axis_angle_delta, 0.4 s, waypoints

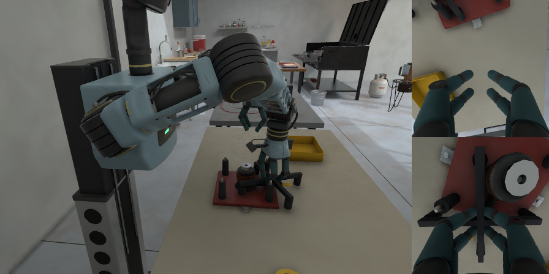R 424 18 52, -4 1 -100, -42 91 3, 6, tips 19 -11 130, 19 11 131, -19 11 131, -19 -11 130. L 374 249 134, -1 0 -100, -96 29 1, 23, tips 19 20 131, 19 -20 131, -19 -20 131, -19 20 131. Base. Camera 328 -699 474, -13 92 -38, 99 13 -2

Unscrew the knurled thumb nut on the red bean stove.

right position: 0.1 -0.2 6.4; rotation: -0.07 -1.00 0.01 1.0; gripper: 0.0; thumb: 0.0 2.3 -1.3; index: 0.0 -3.6 -2.5; middle: 0.0 -3.4 -2.4; ring: 0.0 3.4 -2.3
left position: -0.1 -0.2 0.0; rotation: -0.09 0.13 -0.99 0.5; gripper: 2.4; thumb: 0.0 0.0 0.0; index: 0.0 -0.1 0.0; middle: 0.0 0.0 0.0; ring: 0.0 0.1 0.0
base: 0.0 0.0 0.0
